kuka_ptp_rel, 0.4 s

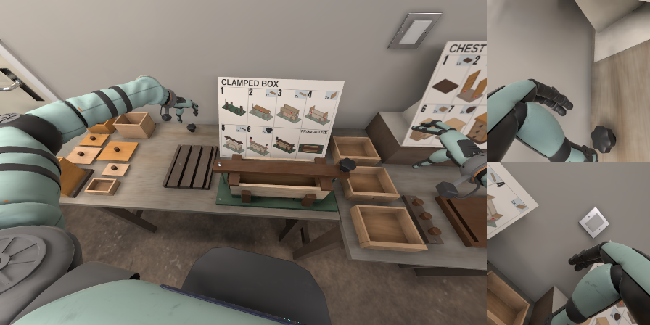R joints 1 69 10 127 50 -47 50, 493 -360 218, 57 8 -82, 81 11 58, 81, tips 13 -10 103, 18 89 104, 3 90 105. L joints 66 70 -65 76 100 -47 -11, 624 374 104, 15 21 -97, -79 61 1, 58, tips 13 -4 105, 17 -74 106, 3 -75 106. Torso joints 253. Base. Head 12 48. Camera 128 16 549, 56 14 -81, 21 -98 -2

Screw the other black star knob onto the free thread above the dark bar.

R: PTP_REL {A1 -0.11, A2 0.00, A3 0.10, A4 0.05, A5 0.00, A6 0.04, A7 -0.01}
L: PTP_REL {A1 -2.08, A2 -5.16, A3 0.32, A4 -8.26, A5 -0.61, A6 2.99, A7 -3.68}
